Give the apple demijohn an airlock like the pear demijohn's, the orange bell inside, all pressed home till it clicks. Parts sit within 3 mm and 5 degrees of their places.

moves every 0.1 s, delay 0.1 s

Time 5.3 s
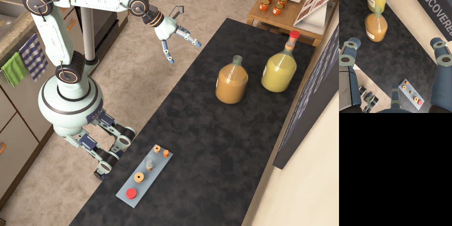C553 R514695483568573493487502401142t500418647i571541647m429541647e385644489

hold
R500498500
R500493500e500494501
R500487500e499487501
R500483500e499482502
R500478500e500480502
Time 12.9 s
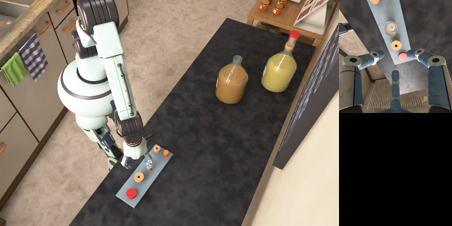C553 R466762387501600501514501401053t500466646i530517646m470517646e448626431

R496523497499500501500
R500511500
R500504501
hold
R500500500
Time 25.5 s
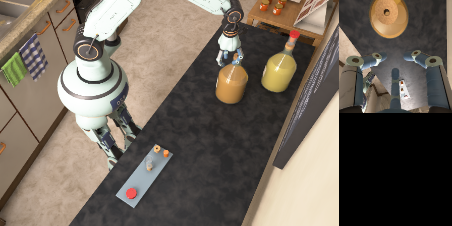C553 R559724488512599500514499401045t500469646i526515646m474515646e473618486

R463508462497500492500
R463509462497500493500
R463511461497500494500
R464511461496501496500
R464512461496501498500
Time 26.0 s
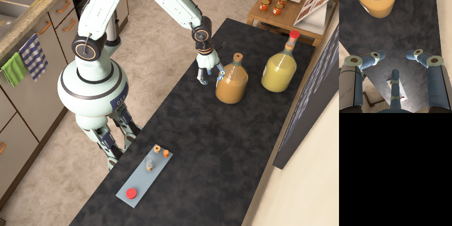C553 R539729467526596496513492401049t500467646i528516647m472516647e458610479

R464512462496500500500
R465513462496500501500
R465514462497501501500
R465514461497501502500
R465514461497501503500
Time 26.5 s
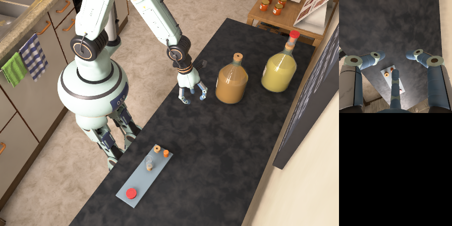C553 R520736446527596490512486402049t500467646i528516647m472516647e453608473

R466515462498501505500
R465516461499501507500
R466517461500500508500
R466518461502500509500
R467519462504500510500
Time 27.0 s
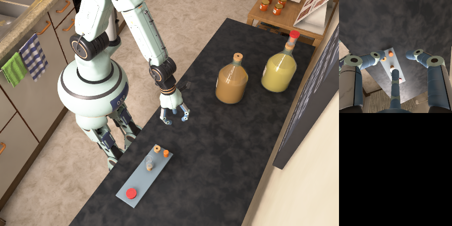C553 R501745426517598489513487402049t500467646i528516647m472516647e453612461

R466520462505501510500
R467522463504501508500
R468524464504500507500
R470527466504500506500
R475530471503500504500
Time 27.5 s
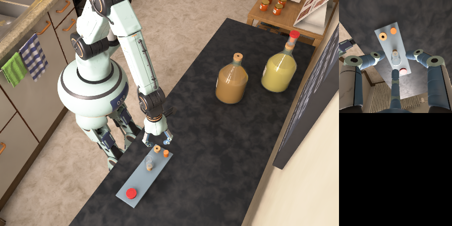C553 R483757406502600499514498401049t500467646i528516647m472516647e455621443

R482530479
R492525490
R498516498
R500507500
hold
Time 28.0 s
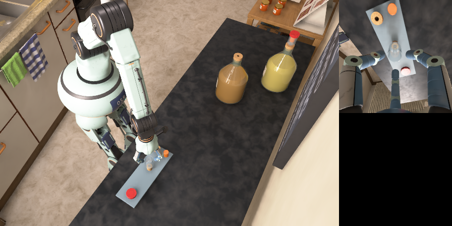C553 R477769399500600500514500401049t500467646i528516647m472516647e457629433

hold
hold
R499505501
R498510501
R498516500
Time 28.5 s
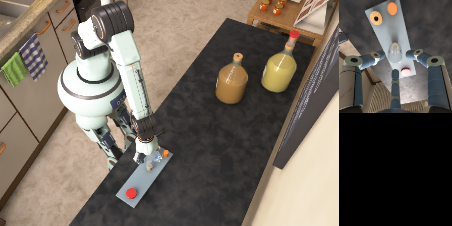C553 R476771399500600500514500401049t500467646i528516647m472516647e458630432

R499519499
R500519500
R500518500
R500515500
R500511500
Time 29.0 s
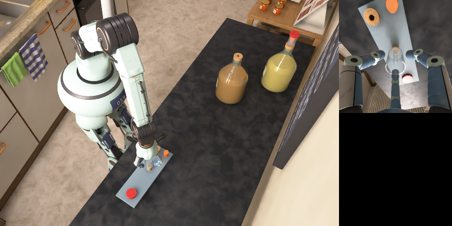C553 R476781399500600500514500401049t500467646i528516647m472516647e461638427

R500506500
hold
hold
Rt500505500i495497500m505497500
Rt500511500i490494500m510494500
Rt500511500i490494500
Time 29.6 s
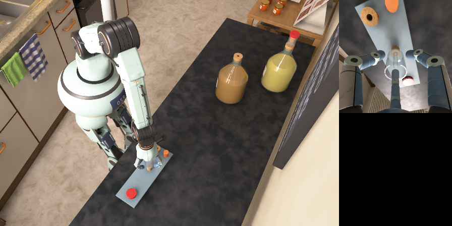C553 R476783399500600500514500401043t500470646i526515647m474515647e461639427

Rt500504499i494497498m506497498
Rt500512494i483490491m517490491
Rt500522488i472484481m528484481
Rt500526486i469482478m532482478
Rt500527485i468481477m533481476
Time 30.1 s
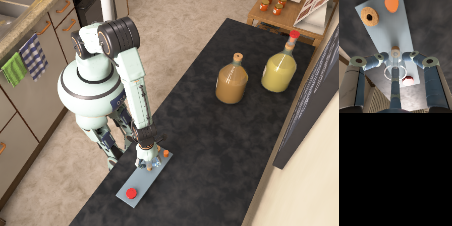C553 R476783399500600500514500401031t500476646i520512646m480512646e461639427

Rt500527485i467481477m533481476
Rt500527485i467481476m534480475
Rt500528484i466480475m534479474
R500498500i465480474m535479473
R500489500
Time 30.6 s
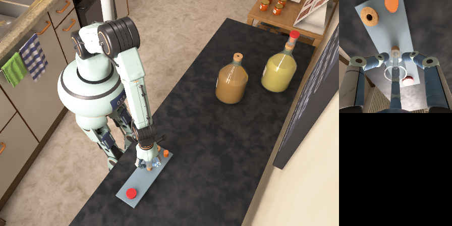C553 R476782399500600500514500401031t500477645i520512645m480512646e461638427

R501478501
R503465504
R507456509499500500500
R515454517498500498500
R521457525497500497500
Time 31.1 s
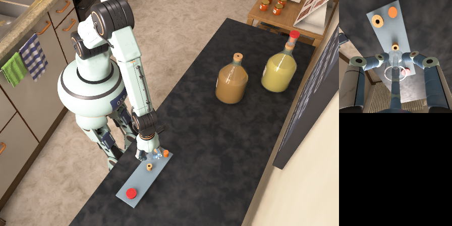C553 R480763403502600498514498401031t500477645i520512645m480512646e456624439

R526462529496500496500
R530466533495500494500
R531470534495500493500
R531472535496500492500
R533473537497499491500
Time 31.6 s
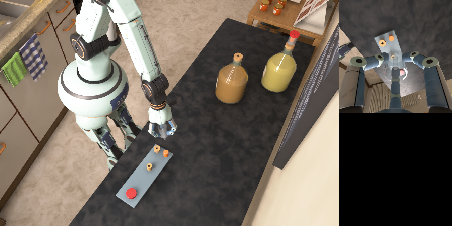C553 R495745420512599489513487402031t500477645i520512645m480512646e452611461

R534475537498499491500
R534477538499500492500
R535478538501500493500i466479474m535478472
R536479538502499495500
R536480538503499497500
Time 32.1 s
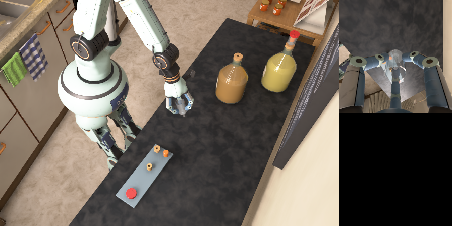C553 R514732440525596487512483402030t500477645i520512645m480512646e448606474

R536481539504499498500
R536482539504499499500
R537483539504499499500
R537485539504499500500
R537486539505500502500
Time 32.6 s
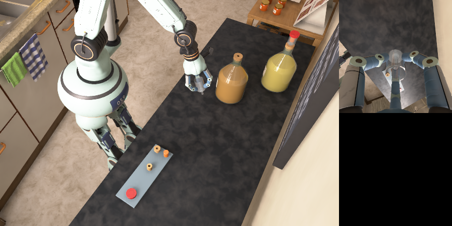C553 R534723462526596492513489401030t500477645i520512645m480512646e451607480

R538487539505500504500
R538488539504499506500
R539488540503499508500
R539490539503500509500
R539491540503500509500
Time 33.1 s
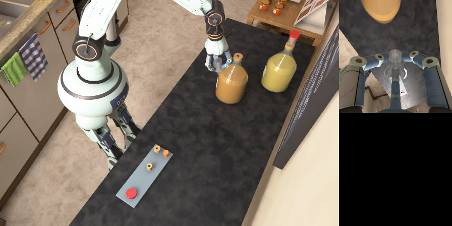C553 R554716483514599498514497401030t500477645i520512645m480512646e468615485

R539493541502500509500
R539495541501500508500
R537498539500500506500m534477473
R533500535500500503500
R526502528
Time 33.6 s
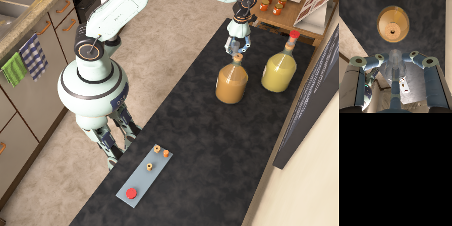C553 R573714505500600500514500401030t500476645i520512645m480511646e489633494

R517503518501500500500
R509501509
hold
R500500500
hold
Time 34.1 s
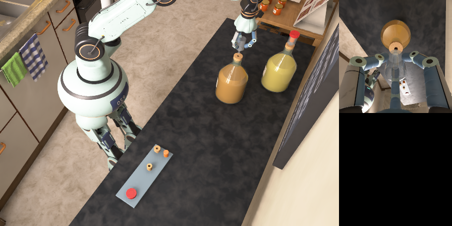C553 R578714510500600500514500401030t500476645i520512645m480511646e493639497

hold
R500502499
R500505499
R500506499
R500506499
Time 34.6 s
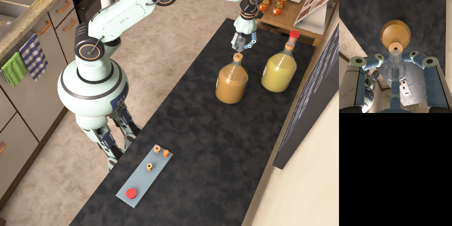C553 R578716509500600500514500401030t500476645i520512645m480511646e493639497

R501505500
R500505500
R500506500
R500506500
R500506500
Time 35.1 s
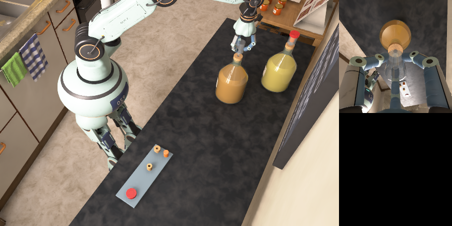C553 R578719509500600500514500401030t500476645i520512645m480511646e494640497

R500505500
R500505500
R500506500
R500506500
R500506500
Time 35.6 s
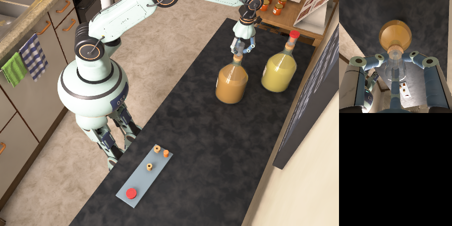C553 R578722509500600500514500401030t500476645i520512645m480511646e494640497

R500506500
R500506500
R500508500
R500510500
R500512500i467480476
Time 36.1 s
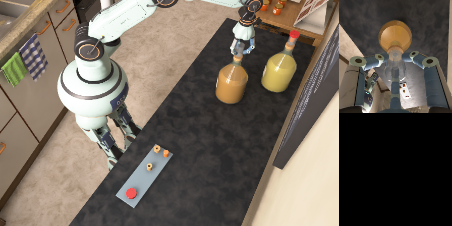C553 R578723509501600501514500401030t500476645i520511645m480511645e494641497

R500514500
R501501500500500500500t500529484i465480474m535480474
hold
R500502500
hold
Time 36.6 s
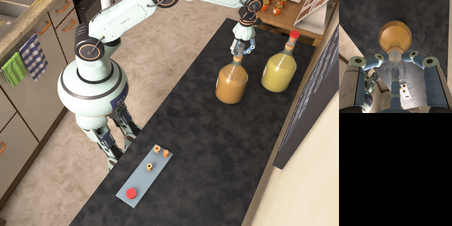C553 R578723509501600501514501401030t500476645i520511645m480511645e494641497

hold
hold
R499500500499500501500
R499499500
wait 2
R499498500
R500497500
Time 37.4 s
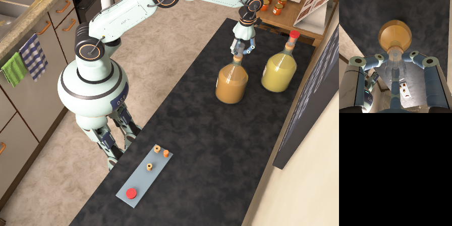C553 R578723509500600500514500401030t500476645i520511645m480511645e494641497

hold
hold
hold
R499500500
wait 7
Rt500521490i474485483m526484483
Rt500506498i491495497m508495497
Rt500499500i501500500m499500500
R500500500t500497500i502501500m498502500
Rt500495500i505503500m495503500
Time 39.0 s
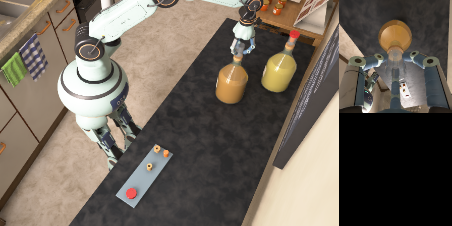C553 R578723509500600500514500401035t500474645i522512646m479512646e495641497

Rt500493500i506504500m493504500
Rt500495501m494503501
Ri503502501
R500497500
R500488500
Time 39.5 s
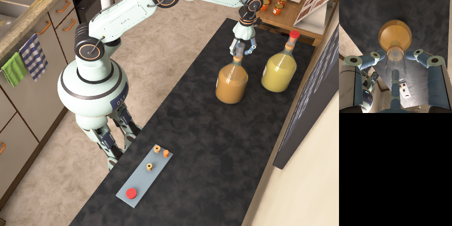C553 R578723509500600500514500401049t500467646i528516646m472516646e494641497

R499477500
R498468499
R495467495t500504500i495497500m504498500
R485477483500500499500
R475492471500500498500t500504500i495497500m504498500
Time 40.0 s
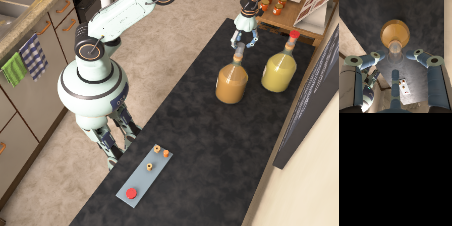C553 R577709508500600500514500401045t500469646i526515647m473515647e489634495

R467502463500500496500t500504500i496498500m504498500
R464509461500501493500i496498499m504498499
R464513461500501491500t500511496i485492493m514492494
R464516461499501491500t500504499i494496498m505497498
R464518462498501491500t500509497i489494495m511493495
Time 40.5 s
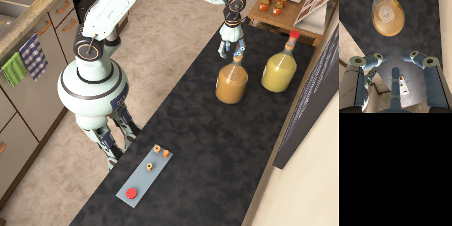C553 R559713488513599500513498401023t500479644i515509644m484510644e469616486

R465519462497500491500t500495503i508504504m494504504
R465520462497501492500m493504504
R466521464497501494500
R466522464497501497500t500498500
R467523463497501499500
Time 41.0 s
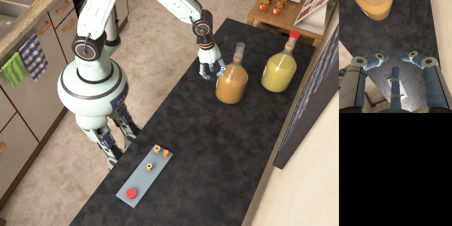C553 R541724467527596496511492401032t500475647i521512647m479512647e456609480

R468524463497502500500
R468525464497502501500
R468526465497501502500
R469527465497501502500
R470527465498502504500
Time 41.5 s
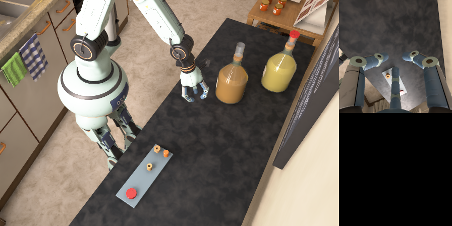C553 R523737448526596491509488401033t500475646i521512647m479512647e456610472

R470528466500502507500
R470531466501501509500
R471532466502501509500
R473533467504501510500
R475535469504501509500
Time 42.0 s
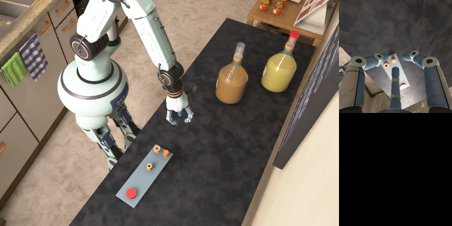C553 R507754430513599493508491401034t500475646i521512647m479512647e463618458

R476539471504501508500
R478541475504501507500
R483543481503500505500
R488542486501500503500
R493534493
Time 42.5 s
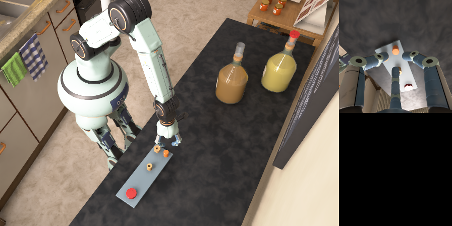C553 R495776416501600500508500400034t500475646i521512647m479512647e471635440

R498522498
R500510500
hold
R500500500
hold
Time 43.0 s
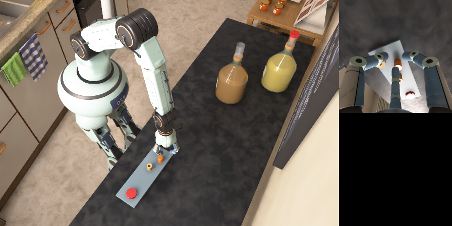C553 R494784415500600500508500400034t500475646i521512647m479512647e474639437

hold
R497497498500497500500
R495495495500493500500
R493492493500489500500
R492491492500486500500
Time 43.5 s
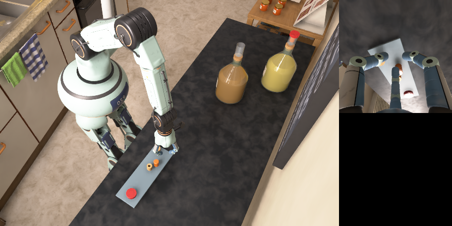C553 R493782414500600500514500401034t500475646i521512647m479512647e472638437

R493490492500483500500
R493491493500482500500
R493492493500483501500
R494493493500483501500
R494493493500482500500
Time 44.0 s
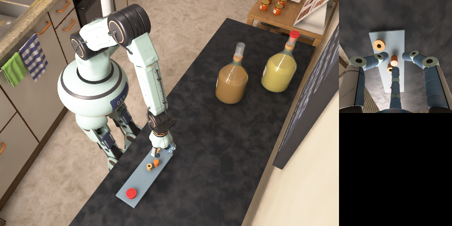C553 R489777410500600500545500410034t500475646i521512647m479512647e467634436

R493494493500482500500
R492495492500483500500
R492497491500483500500
R492502492500482500500
R493507493500483501500
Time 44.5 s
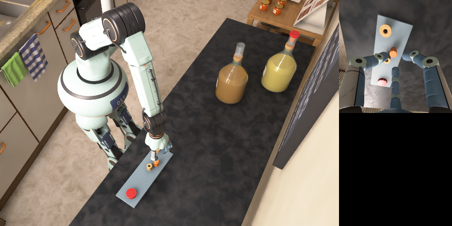C553 R485775406501600501572500430034t500475646i521512647m479512647e464633434

R495512494499484501500
R497515497499485500500
R498516499500490500500
R499515499500496500500
R500509499
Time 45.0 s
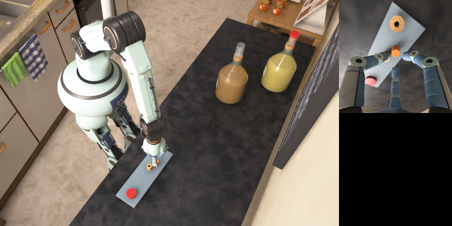C553 R483782404500600500587500450034t500475646i521512647m479512647e466639430

R500503500
hold
hold
R501504501
R502508501
R501510500
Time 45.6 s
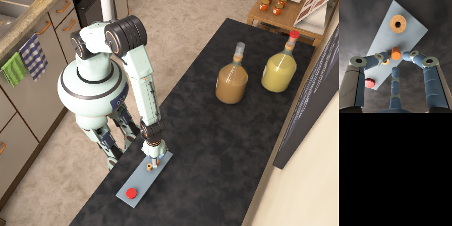C553 R483785404500600500587500450034t500475646i521512647m479512647e467641429

R500510500
R500509500
R500507500
R500505501
hold
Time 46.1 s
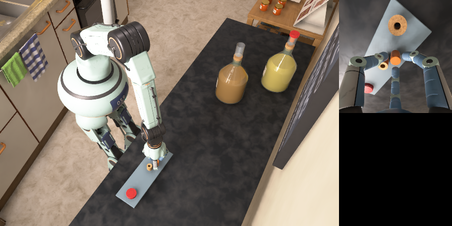C553 R483789404500600500587500450034t500475646i521512647m479512647e468644427

R500500500
Rt500505501i495497500m505497500
Rt500511501
Rt500510500i495497500m505497500
Ri495497499m505497499
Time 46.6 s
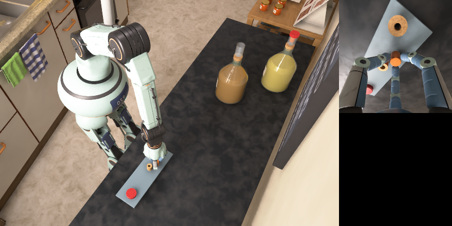C553 R483790404500600500587500450021t500484647i517510647m483510647e468644427

Ri498499499m502499499
Rt500505498i493496497m507496497
Rt500509495i489494494m511494494
Rt500511495i487493493m513492493
Rt500510495
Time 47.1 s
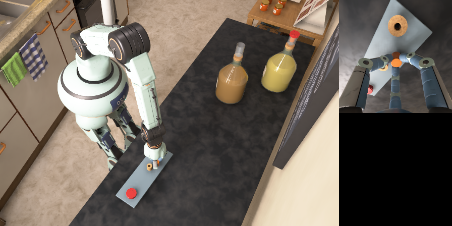C553 R483790404500600500587500450017t500486646i516509646m484509646e468644427

Rt500509496
hold
hold
R500489500
R501477501
R504464505
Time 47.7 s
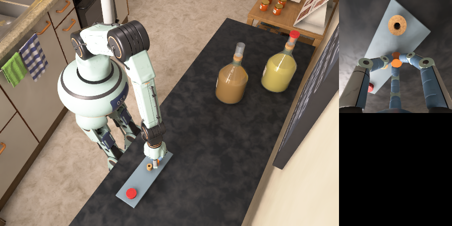C553 R484785404500600500587500450017t500486646i515508646m484509646e467640429

R508455510499499499500
R513452516497500497500
R518452521496500496500
R522455525495500494500
R524458528495500493500
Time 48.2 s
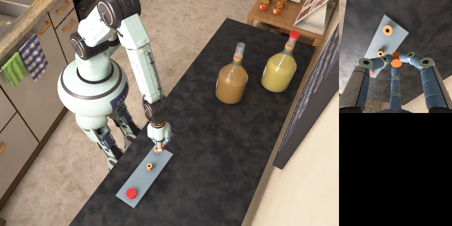C553 R492760413507600493587491451017t500486646i515508646m484509646e460621448

R526460530495500492500
R527462531496500492500
R528464532497500492500i488494494m513494493
R529467533499499493500
R531467535500499494500
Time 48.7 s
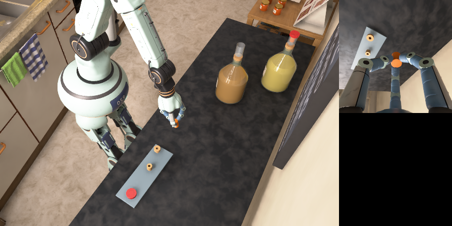C553 R507740430521597486584475452017t500486646i516508646m485509646e451609467

R531469535502499495500
R532470535503500496500
R533472536503500498500
R534473537503499498500
R534474537504499499500
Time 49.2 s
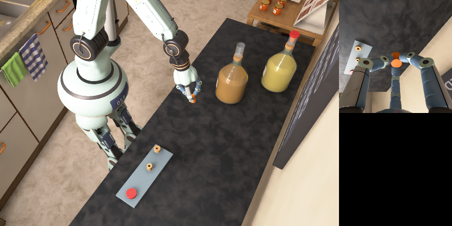C553 R524723449526596489583472452017t500486646i516508646m485509646e446605477

R533476537504499500500
R535477538504499500500
R535479538504500502500i487495494
R535480538505500505500
R536481539504499507500
